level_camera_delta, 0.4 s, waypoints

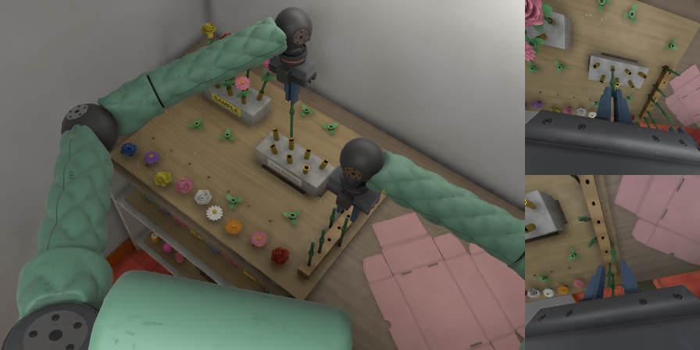R 200 1023 593, 0 100 0, 78 0 -63, 27. L 76 954 892, 3 100 -9, 77 -8 -63, 7. Base. Camera 2017, 0 83 56, 100 0 0

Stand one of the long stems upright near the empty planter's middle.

R502506500 L500507500500500500493 B500500500
